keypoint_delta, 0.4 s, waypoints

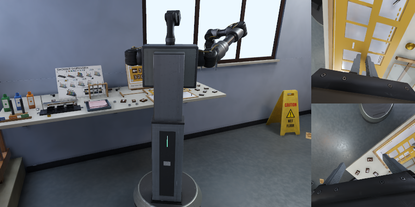R 452 363 1876, 0 100 0, -100 0 10, 110. L 131 577 1986, -1 100 0, -37 0 93, 16. Base. Camera 646, 0 34 94, 100 1 0

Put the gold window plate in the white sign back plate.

R500500500 L522518494506500486494500515 B500500500
